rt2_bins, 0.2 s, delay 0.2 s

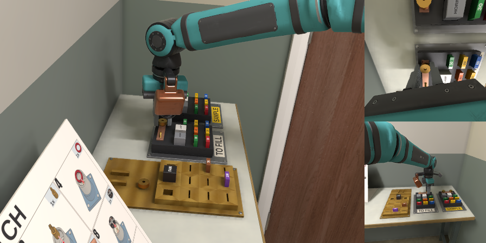R 481 -448 50, 0 0 -100, -99 10 0, 24. Camera 710 424 521, -27 -84 -46, -96 27 7

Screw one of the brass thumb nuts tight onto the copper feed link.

0 128 127 128 128 128 45 212
